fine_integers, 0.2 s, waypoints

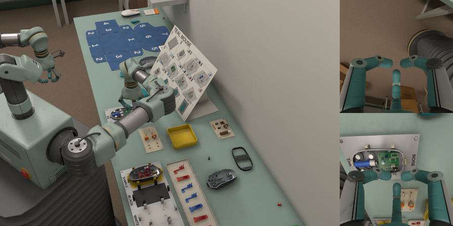R 520 -4 54, 0 1 -100, 38 -92 0, 21, tips 0 -20 133, 15 10 132, -15 10 132. L 372 383 133, 0 0 -100, 28 -96 0, 18, tips 0 17 133, 14 -9 133, -15 -9 132. Base. Camera -339 -817 1175, 59 41 -70, 59 -81 1
51957,-391,5410,-30770,-6099,-85,2139,0,-1971,13279,1531,997,13213,-1502,1010,13186,37181,38289,13291,31074,4439,62,1794,0,1705,13254,1447,-855,13292,-1478,-851,13240,0,0,0

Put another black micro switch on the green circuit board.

51821,-4521,6007,-31213,-3235,-74,2406,0,-2113,13320,1764,1154,13286,-1648,1022,13234,37200,38270,13274,31084,4441,65,1839,0,1689,13265,1508,-866,13284,-1503,-863,13256,-5,-8,2
